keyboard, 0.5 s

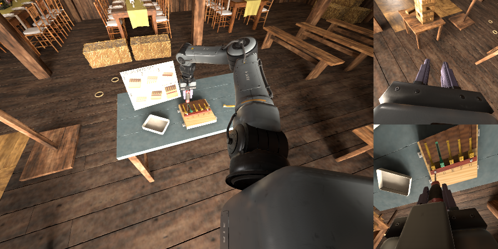R 6 595 683, 0 100 0, 99 0 17, 33. L -300 649 -757, -71 62 34, 44 0 90, 30. Head -80 53. Camera 820, 0 80 60, 100 0 0

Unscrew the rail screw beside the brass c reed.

R> d1 f26 s1 q1 x32
